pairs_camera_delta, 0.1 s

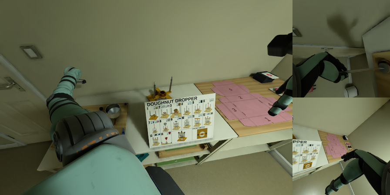R 308 7 225, 4 72 69, 79 -45 42, 81, tips 13 -10 103, 18 89 104, 3 90 105. L -594 -30 715, -31 92 25, 83 39 -40, 2, tips 13 -30 104, 18 -45 106, 4 -44 104. Base. Head 52 41. Camera 655, -4 -73 -69

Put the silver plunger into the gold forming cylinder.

R: position x=+0 y=+0 z=+0 | L: position x=+0 y=-5 z=-5 rotation rx=-0.1 ry=-0.1 rz=+0.0 grip=-2 thumb thumb_x=+1 thumb_y=-9 thumb_z=-3 index index_x=-1 index_y=+7 index_z=-3 middle middle_x=+0 middle_y=+1 middle_z=+0 | base forward=+0 left=+0 turn_left=+0.0
